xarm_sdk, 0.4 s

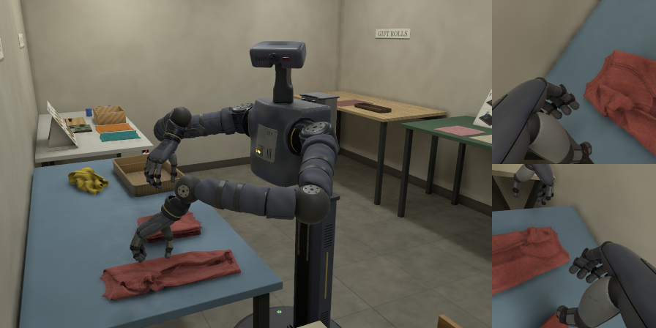R 468 -64 252, 0 0 -100, 90 43 0, 50, tips 15 15 124, 21 79 126, 4 79 125, -13 80 122, -28 82 109. L 598 186 143, 0 0 -100, -85 52 0, 50, tips 15 -14 124, 21 -79 126, 4 -79 126, -12 -80 122, -27 -82 109. Base. Camera 905 1227 724, -48 -83 -30, -87 50 -1
right.set_servo_cartesian([468.5, -63.9, 252.2, 179.9, 0.0, 115.5])
right.set_gripper_position(440)
right.move_thumb(14.8, 14.5, 124.3)
right.move_index(21.1, 79.2, 125.5)
right.move_middle(4.1, 79.3, 125.4)
right.move_ring(-12.8, 79.8, 121.9)
right.move_little(-27.9, 81.6, 109.2)
left.set_servo_cartesian([597.8, 186.5, 142.9, -179.9, 0.0, -121.5])
left.set_gripper_position(444)
left.move_thumb(15.0, -14.0, 124.5)
left.move_index(21.5, -79.2, 125.8)
left.move_middle(4.3, -79.0, 125.6)
left.move_ring(-12.5, -79.6, 121.7)
left.move_little(-27.5, -81.8, 109.4)
base.move(0.0, 0.0, 0.0)

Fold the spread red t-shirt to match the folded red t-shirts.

right.set_servo_cartesian([468.9, -64.5, 251.9, 180.0, -0.1, 115.5])
right.set_gripper_position(443)
right.move_thumb(15.0, 14.5, 124.3)
right.move_index(21.1, 79.4, 125.5)
right.move_middle(4.1, 79.4, 125.4)
right.move_ring(-12.8, 79.6, 121.1)
right.move_little(-27.8, 81.7, 109.2)
left.set_servo_cartesian([606.5, 153.2, 108.6, -179.5, 0.0, -109.2])
left.set_gripper_position(455)
left.move_thumb(14.5, -13.8, 125.0)
left.move_index(21.5, -80.2, 125.9)
left.move_middle(4.3, -80.0, 125.6)
left.move_ring(-12.5, -79.8, 121.7)
left.move_little(-27.4, -82.0, 109.4)
